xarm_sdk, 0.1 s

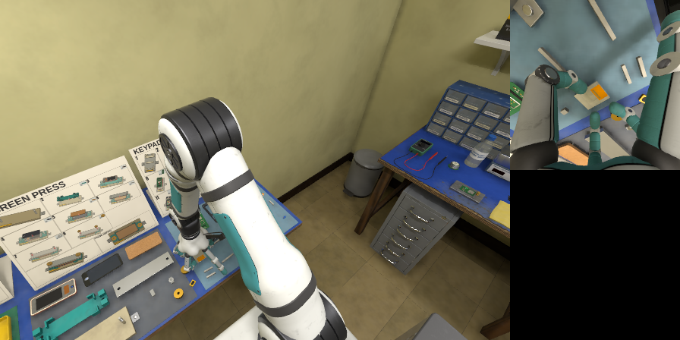R 480 38 16, -1 0 -100, -4 100 0, 47, tips 0 -32 132, 113 -36 129, 18 25 132, -19 25 133, -112 -36 130. Base. Camera 9 138 849, 58 -43 -69, -60 -80 0
arm.set_servo_cartesian([479.7, 37.6, 15.6, 180.0, -0.4, -177.6])
arm.set_gripper_position(251)
arm.move_thumb(0.0, -31.9, 132.4)
arm.move_index(112.7, -36.4, 129.0)
arm.move_middle(18.1, 25.0, 132.2)
arm.move_ring(-18.5, 25.3, 132.8)
arm.move_little(-112.2, -36.2, 129.9)
base.move(0.0, 0.0, 0.0)

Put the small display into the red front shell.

arm.set_servo_cartesian([479.3, 38.2, 7.7, 179.9, -0.3, -177.5])
arm.set_gripper_position(253)
arm.move_index(112.9, -36.4, 128.9)
arm.move_middle(17.8, 24.6, 132.2)
arm.move_ring(-18.8, 25.4, 132.9)
arm.move_little(-113.8, -36.7, 128.2)
